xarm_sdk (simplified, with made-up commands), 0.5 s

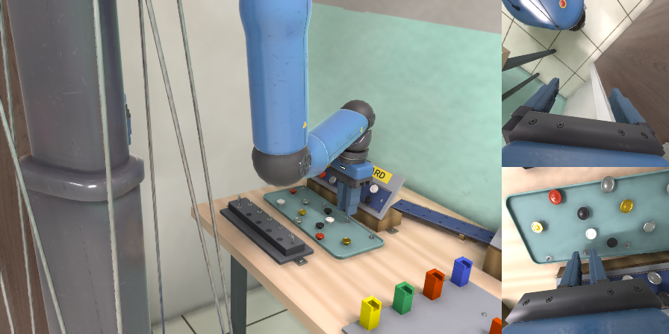R 432 -282 45, 0 0 -100, 57 82 0, 19. L 371 341 137, 0 0 -100, 5 100 0, 94. Base. Camera -652 -490 617, 84 36 -40, 40 -92 2
right.set_servo_cartesian([431.5, -282.1, 45.0, 180.0, 0.0, 145.0])
right.set_gripper_position(168)
left.set_servo_cartesian([371.3, 341.3, 136.5, -179.8, 0.2, 177.2])
left.set_gripper_position(850)
base.move(0.0, 0.0, 0.0)

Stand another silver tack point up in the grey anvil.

right.set_servo_cartesian([430.0, -281.7, 23.8, 180.0, -0.1, 145.1])
left.set_servo_cartesian([371.4, 341.3, 136.5, -179.8, 0.2, 177.2])
